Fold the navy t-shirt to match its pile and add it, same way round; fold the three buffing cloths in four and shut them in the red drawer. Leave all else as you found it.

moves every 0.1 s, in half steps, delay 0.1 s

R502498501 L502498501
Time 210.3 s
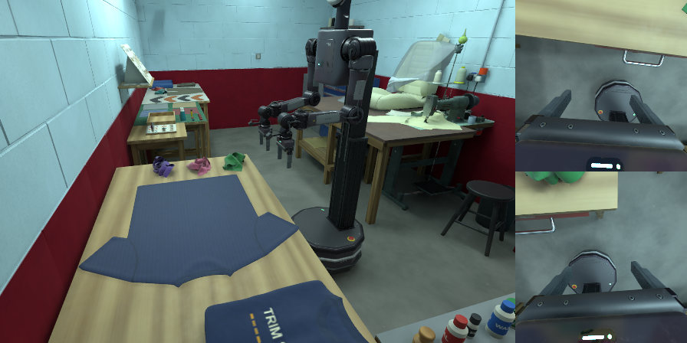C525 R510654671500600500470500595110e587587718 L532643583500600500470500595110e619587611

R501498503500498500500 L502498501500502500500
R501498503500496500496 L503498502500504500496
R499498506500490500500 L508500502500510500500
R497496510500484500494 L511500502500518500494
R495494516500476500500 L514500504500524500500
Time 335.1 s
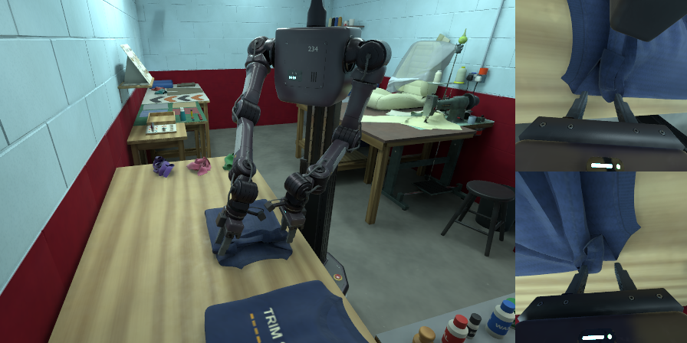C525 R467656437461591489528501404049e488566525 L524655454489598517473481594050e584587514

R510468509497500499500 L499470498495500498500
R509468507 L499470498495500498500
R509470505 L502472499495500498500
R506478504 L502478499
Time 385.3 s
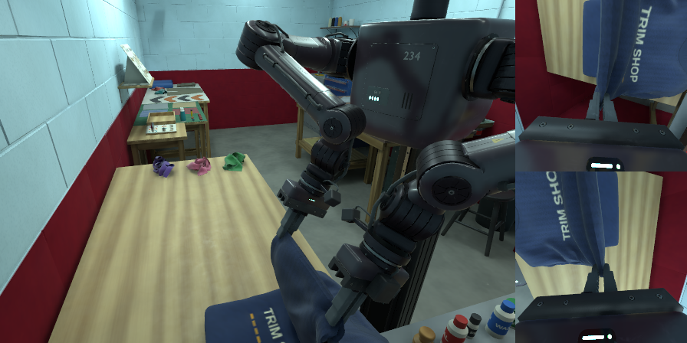C525 R513606387455588486415453476008e500504438 L529606332455588486585547524006e618505311

R530500504499498499500 L534498506 B513497495
R530498504 L534500503501498499500 B513496495
R528498502500498500500 L533498504 B512496495
R527498504 L531498505500498500500 B512497496
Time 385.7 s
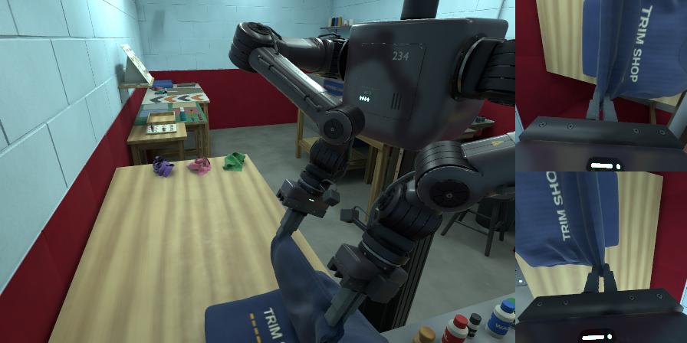C525 R513606387456588486415453476008e496505435 L529606332455588486585547524006e617507309

R526498505500498500500 L528498508 B511497496
R527500504 L528498505 B510497496
R521500504 L526498505500498500500 B509497496
R520498505500498500500 L523498505 B508497497
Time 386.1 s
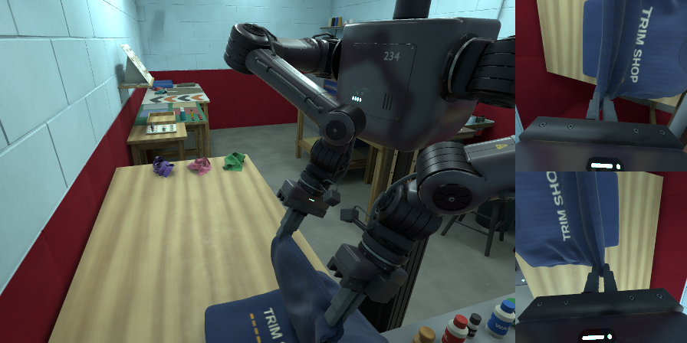C525 R513606387455588486415453476008e493506432 L529606332455588486585547524006e618508308

R520498505 L521498504 B508498497
R517500505 L519498504 B507498497
R514500502 L516500504499498499500 B506498498
R511498502 L514500502 B506498498
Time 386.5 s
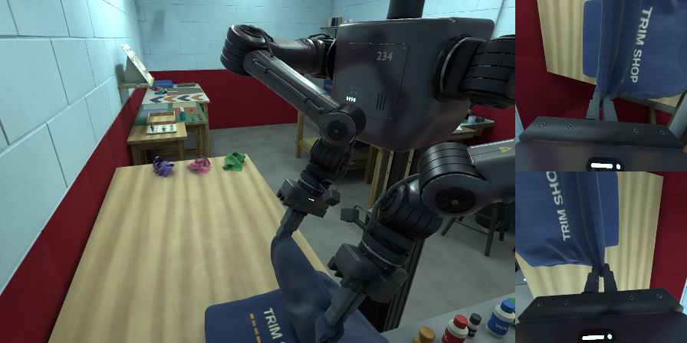C525 R513606387455588486415453476008e491506430 L529605332455588486585547524006e619510308

R510498504 L514498505 B505499498
R510498504500498500500 L510498504 B504499499
R509498502 L509498502 B503499499
R507498504 L507498504
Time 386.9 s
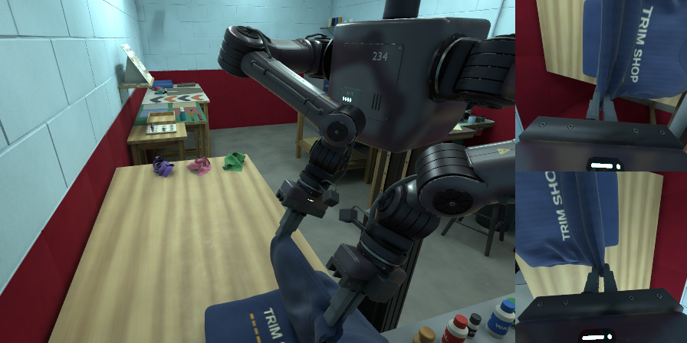C525 R512606387455588486415453476008e490507428 L528606332455588486585547524006e619511308

L504498504
L503498503500500500500
hold
hold
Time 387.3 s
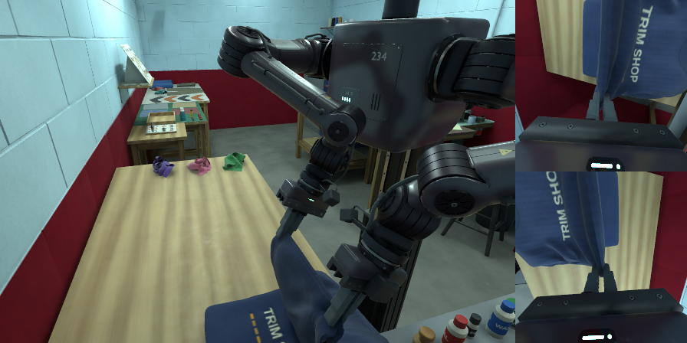C525 R513606387455588486415453475008e490507428 L529606332455588486585547524006e620511308

hold
hold
hold
R497500503e499496501 L499498501
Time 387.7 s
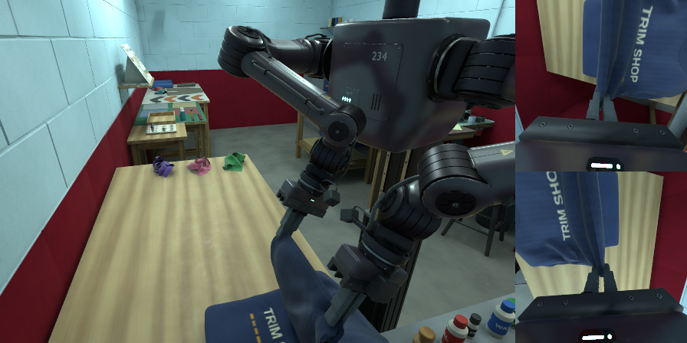C525 R513606387455588486415453475008e490507428 L529606332455588486585547524006e620511308

R493500502500500497500e500486503 L494500500500500497500e484500496
R486504498501500496500e496482507 L487504499501500496500e471500493
R479506497503500494500e489488515 L477506498503500494500e459498492
R470508494501500493500e477504528 L469508496502500491500e446496491
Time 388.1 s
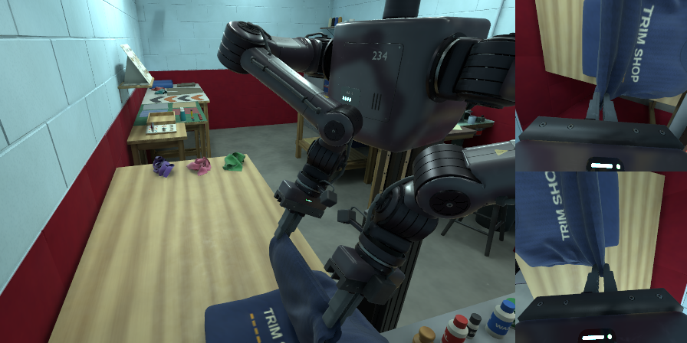C525 R511606386457589486414455475008e490504429 L527606331457589486586546525006e617511307

R464512495502500491500e472514534 L464512495501500490500e440504491
R464516495504500490500e476512529 L462514495501500490500e436502496
R466516493502500489500 L464514495504500490500e438498497
R466518493501500490500 L469516493504500490500e441498500
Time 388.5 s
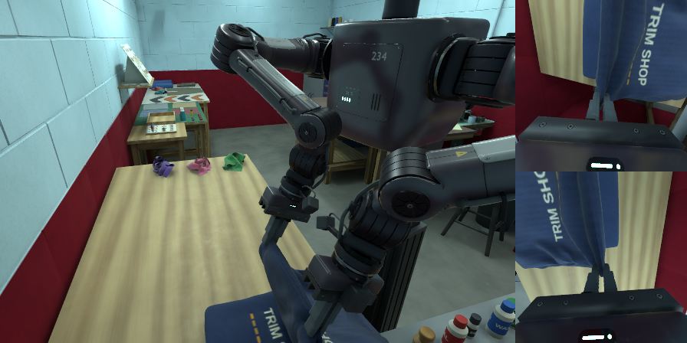C525 R503609384463592488412461474008e485506435 L519609330463592488588539525006e604511305

R469520493502500491500 L470518491504500490500e441498503
R471520493502500491500 L469520493502500491500
R470522494504500490500 L470522494502500491500
R469526496502500491500 L470524494502500491500
